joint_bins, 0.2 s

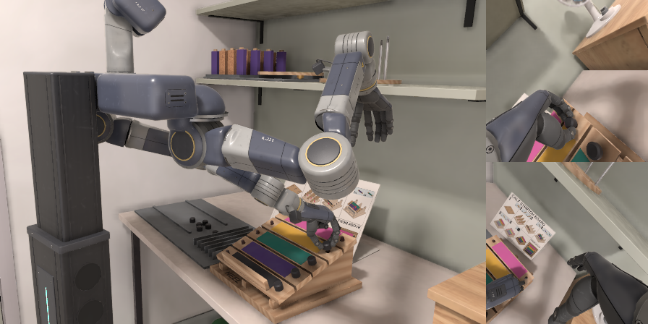R joints 82 91 -45 93 86 -98 10, 429 -427 453, 0 0 -100, 100 0 0, 96, tips 15 -12 123, 21 106 124, 4 106 125, -13 107 122, -28 104 102. L joints -39 73 -90 53 19 -62 75, 429 -345 157, 33 -8 -94, -76 57 -32, 16, tips 15 -31 124, 24 -62 125, 6 -62 125, -10 -42 56, -22 -42 51. Torso joints 620. Base. Camera -504 -848 604, 74 64 -21, 66 -75 2

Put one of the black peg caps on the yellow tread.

128 128 128 128 128 128 128 255 128 128 128 128 128 128 128 128 128 128 128 128 128 128 128 126 126 128 122 126 133 129 3 128 128 128 128 128 128 128 128 128 128 128 128 128 128 128 128 128 128 128
